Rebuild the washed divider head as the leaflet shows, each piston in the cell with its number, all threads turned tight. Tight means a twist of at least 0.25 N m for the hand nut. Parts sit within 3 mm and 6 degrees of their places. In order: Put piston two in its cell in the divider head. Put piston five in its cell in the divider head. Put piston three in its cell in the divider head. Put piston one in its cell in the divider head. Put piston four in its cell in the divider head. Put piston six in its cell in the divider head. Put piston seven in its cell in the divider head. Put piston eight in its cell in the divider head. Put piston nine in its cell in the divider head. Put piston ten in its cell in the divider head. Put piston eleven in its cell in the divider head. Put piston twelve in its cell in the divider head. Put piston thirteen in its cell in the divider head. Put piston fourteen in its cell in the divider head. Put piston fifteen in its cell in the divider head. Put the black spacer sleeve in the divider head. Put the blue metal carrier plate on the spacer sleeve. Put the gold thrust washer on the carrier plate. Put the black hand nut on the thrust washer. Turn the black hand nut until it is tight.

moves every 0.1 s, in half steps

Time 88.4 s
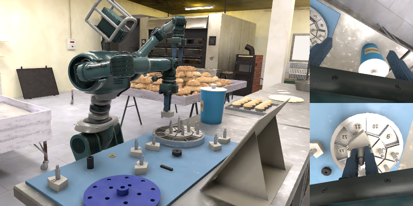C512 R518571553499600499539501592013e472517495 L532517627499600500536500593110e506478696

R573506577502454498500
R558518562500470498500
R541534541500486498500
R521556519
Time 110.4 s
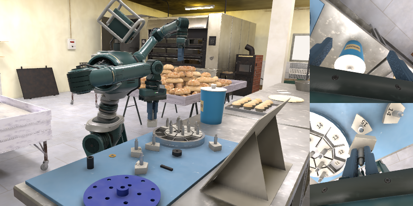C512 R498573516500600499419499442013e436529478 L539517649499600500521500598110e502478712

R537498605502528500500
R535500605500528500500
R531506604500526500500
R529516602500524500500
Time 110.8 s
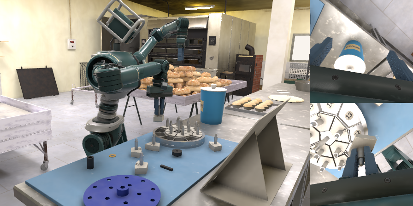C512 R507574541499600499408499460013e460528481 L539517649499600500521500598110e502478712

R526530592502520500500
R518550563502512500500e566512527
R508562531502506498500
R501552508
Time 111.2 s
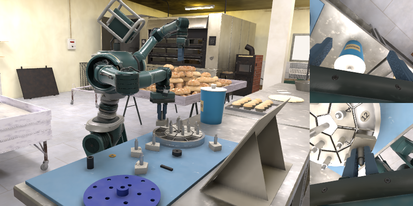C512 R510585552500600500405500468013e475530486 L539517649499600500521500598110e502478712

R500534500
R500514498
hold
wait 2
R500500500
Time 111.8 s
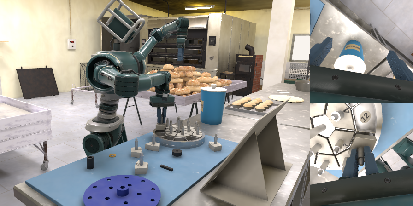C512 R510587552500600500405500468013e475533486 L539517649499600500521500598110e502478712

R500504500
R500506500498498500500
R498508498
R498508500
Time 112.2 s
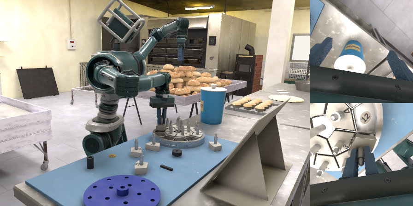C512 R510588552500600500406500467013e475533486 L539517649499600500521500598110e502478712

R498510500
R500510500
R500510500
R500510500
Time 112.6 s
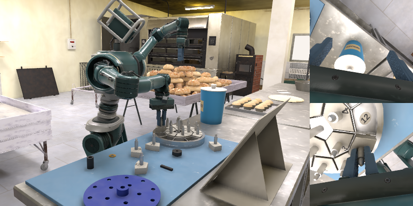C512 R510591552500600499406500467013e475534486 L539517649499600500521500598110e502478712

R500512500
R500512500
R500510500
R500508500
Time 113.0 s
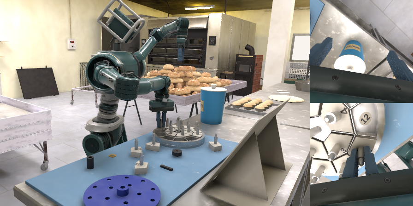C512 R510593552500600500406500467013e475535486 L539517649499600500521500598110e502478712

R500508500
hold
hold
hold
